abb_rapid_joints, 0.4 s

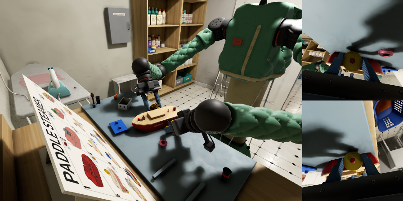R joints 49 25 -41 92 -105 80 145, 867 -21 940, 11 65 -75, -99 17 1, 48. L joints 57 33 -49 78 -79 84 114, 896 141 939, -13 -71 -70, 98 -18 -1, 48. Torso joints 685. Camera 1235 442 1300, -53 -70 -48, -80 60 1
T_ROB_R: MoveAbsJ [48.9,24.8,-41.1,91.7,-105.2,79.9,144.6], vmax, fine, tool0;
T_ROB_R: g_MoveTo 48.3;
T_ROB_L: MoveAbsJ [57.2,33.2,-49.2,78.1,-79.5,84.3,113.8], vmax, fine, tool0;
T_ROB_L: g_MoveTo 48.3;
Set_torso [684.6];

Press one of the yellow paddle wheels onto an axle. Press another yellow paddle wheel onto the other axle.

T_ROB_R: MoveAbsJ [48.8,25.0,-41.0,91.8,-105.1,79.9,144.5], vmax, fine, tool0;
T_ROB_R: g_MoveTo 38.7;
T_ROB_L: MoveAbsJ [57.2,33.1,-49.2,78.2,-79.5,84.3,113.9], vmax, fine, tool0;
T_ROB_L: g_MoveTo 38.3;
